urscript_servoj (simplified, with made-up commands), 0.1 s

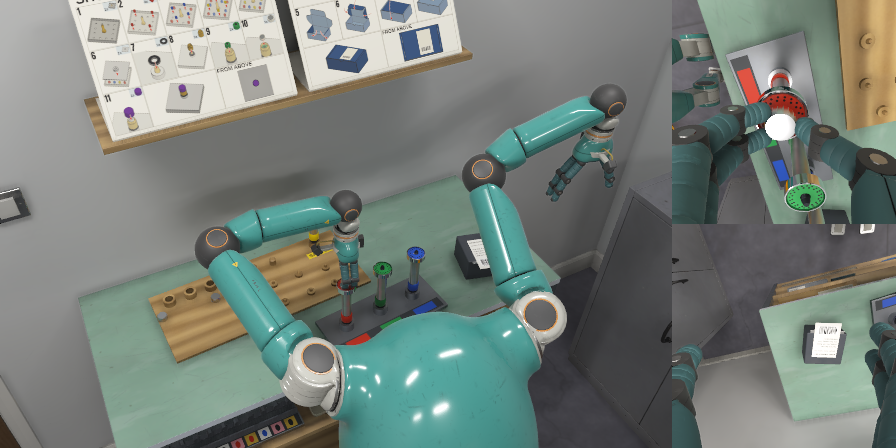R joints 134 23 78 88 61 115 -4, 341 -490 405, 0 0 -100, 0 100 0, 126, tips 0 -75 146, 12 74 147, -12 74 147. L joints 115 54 -76 113 -74 88 82, 401 67 198, 2 -1 -100, 100 -5 2, 17, tips 0 17 145, 12 -18 146, -12 -17 147. Torso joints 450. Base. Camera -671 374 1376, 72 -19 -67, -26 -96 -1
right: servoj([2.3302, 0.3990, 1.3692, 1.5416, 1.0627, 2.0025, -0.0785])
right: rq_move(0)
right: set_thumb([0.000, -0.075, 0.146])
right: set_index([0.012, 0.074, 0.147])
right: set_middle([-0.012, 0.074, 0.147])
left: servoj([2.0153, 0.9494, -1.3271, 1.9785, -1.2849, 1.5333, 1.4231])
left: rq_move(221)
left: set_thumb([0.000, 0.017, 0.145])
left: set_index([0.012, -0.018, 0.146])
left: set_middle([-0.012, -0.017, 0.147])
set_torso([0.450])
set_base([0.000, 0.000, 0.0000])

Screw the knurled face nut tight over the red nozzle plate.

right: servoj([2.3246, 0.3965, 1.3727, 1.5430, 1.0648, 2.0004, -0.0766])
left: servoj([1.9833, 0.9355, -1.2932, 1.9730, -1.3027, 1.5614, 0.9736])
left: rq_move(251)
left: set_thumb([0.000, 0.004, 0.140])
left: set_index([0.012, -0.009, 0.143])
left: set_middle([-0.012, -0.007, 0.144])
set_torso([0.451])
